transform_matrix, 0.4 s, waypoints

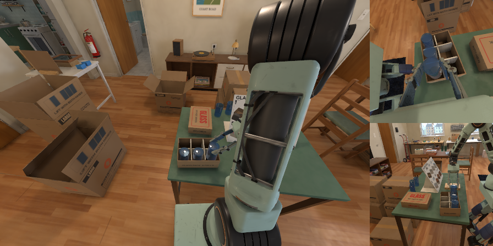R 336 -26 157, 2 67 -75, 100 -3 0, 51. Base. Camera 1 133 666, 70 -2 -72, -3 -100 0
matrix: 0.019 1.000 0.019 0.336 0.745 -0.027 0.666 -0.026 0.667 0.002 -0.745 0.157; gripper: 0.051
base: 0.000 0.000 0.000

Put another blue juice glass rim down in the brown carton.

matrix: 0.020 1.000 0.021 0.336 0.746 -0.028 0.665 -0.027 0.665 0.002 -0.746 0.113; gripper: 0.040
